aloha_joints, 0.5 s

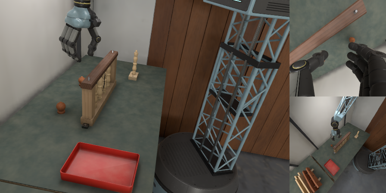R joints 2 56 10 95 -16 30 -13, 759 62 260, 1 0 -100, 86 51 1, 54, tips 0 -39 176, 30 37 178, 0 38 178, -30 37 178. Torso joints 810. Camera 772 954 571, -28 -83 -49, -96 25 13
[0.037, 0.976, 0.173, 1.660, -0.286, 0.521, -0.231, 0.35, 0.000, -0.039, 0.176, 0.030, 0.037, 0.178, 0.000, 0.038, 0.178, -0.030, 0.037, 0.178, 0.810]

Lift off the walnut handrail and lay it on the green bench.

[-0.050, 0.893, 0.001, 1.868, -0.008, 0.378, 0.283, 0.38, 0.000, -0.042, 0.176, 0.030, 0.039, 0.178, 0.000, 0.040, 0.178, -0.030, 0.040, 0.178, 0.810]
